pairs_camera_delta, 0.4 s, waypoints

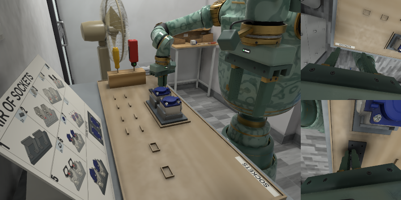R 55 -53 905, 1 90 44, -80 27 -54, 8. L 194 4 401, 2 89 46, -31 -43 85, 62. Base. Camera 1236, -2 -90 -44

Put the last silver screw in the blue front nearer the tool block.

R: position x=+2 y=-58 z=-48 rotation rx=+0.1 ry=+0.0 rz=-0.1 grip=-7 | L: position x=+0 y=+0 z=+0
